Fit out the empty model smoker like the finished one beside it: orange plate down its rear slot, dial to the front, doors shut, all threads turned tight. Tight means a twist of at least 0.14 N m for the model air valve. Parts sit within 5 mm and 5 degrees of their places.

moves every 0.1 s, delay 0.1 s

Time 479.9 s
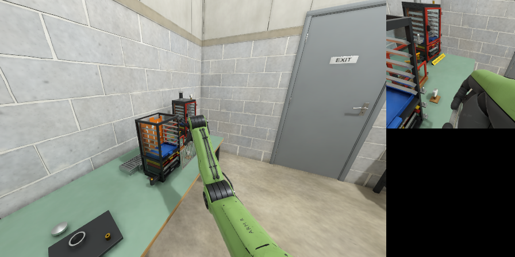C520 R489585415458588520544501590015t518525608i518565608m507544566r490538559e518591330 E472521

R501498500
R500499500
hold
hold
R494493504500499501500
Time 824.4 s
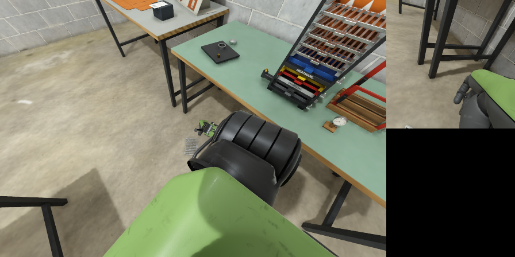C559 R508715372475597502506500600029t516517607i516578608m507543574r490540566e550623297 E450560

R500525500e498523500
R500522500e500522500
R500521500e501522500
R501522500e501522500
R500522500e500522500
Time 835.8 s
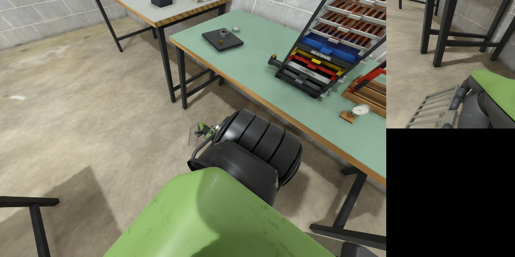C559 R507724372471596502507500600015t518524608i518564609m507543566r490538559e540627299 E450560

R500478500e500478500
R500479500e499478500
R500478500e499478500
R500477499e500478500
R499476499e501477499
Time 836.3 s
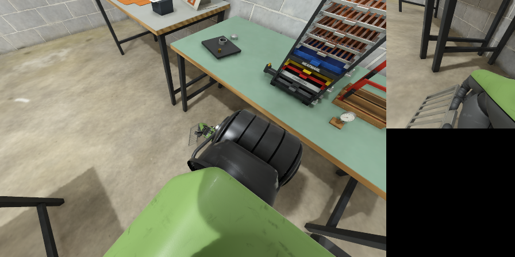C559 R508725372471596502507500600015t518524608i518564609m507543566r490538559e540627300 E450560

R500477499e500478500
R500479500e498478501
R500481500e496478502
R499484500e492480503
R500488499e495485502
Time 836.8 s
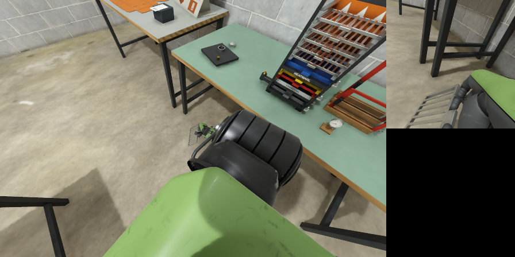C559 R508726372471596502507500600015t518524608i518564609m507543566r490538559e539627300 E450560

R500492500e498491501
hold
R500498500
hold
hold
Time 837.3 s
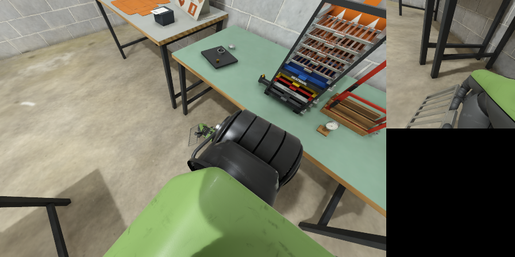C559 R507726372471596502507500600015t518524608i518564609m507543566r490538559e537626301 E450560

hold
E500499
E500485
E502458
E504423
E507391
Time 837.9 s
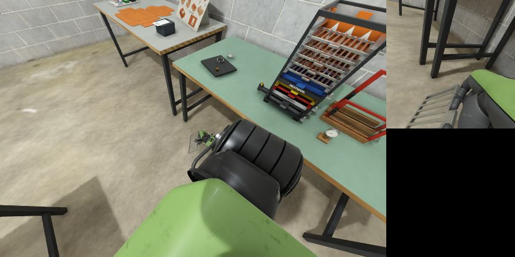C555 R508728370471596502507500600015t518524608i518564609m507543566r490538559e538628299 E450555

E508369
E508362
E508371
E506396
E504432
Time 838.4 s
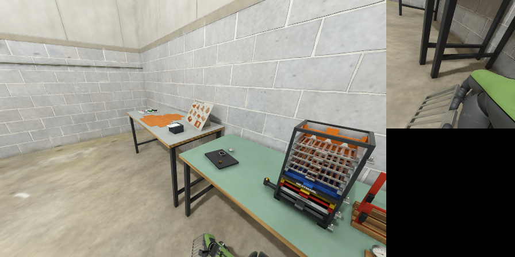C517 R513742365471596503510500599015t518524608i518564609m507543566r490538559e540642293 E452518

hold
hold
hold
hold
hold
hold
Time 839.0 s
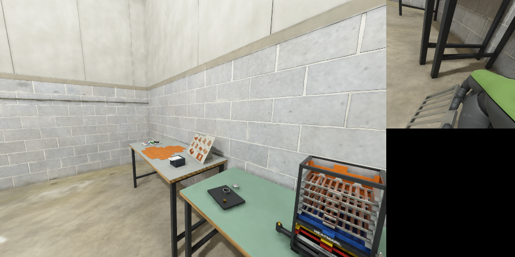C507 R514746365471596503511500599015t518524608i518564609m507543566r490538559e541646293 E453508

R492494508501500500500
R483489517
R473481528502500501500
R468477532503500501500
R466473535503500500500
R466471535502501500500
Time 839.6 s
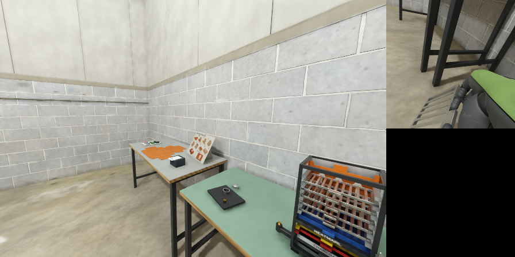C507 R504740375471595506511497599015t518524608i518564609m507543566r490538559e536645297 E453508

R466468535502501500500
R466466534503500501500
R468465533503500501500
R469464532
R469461531502501500500
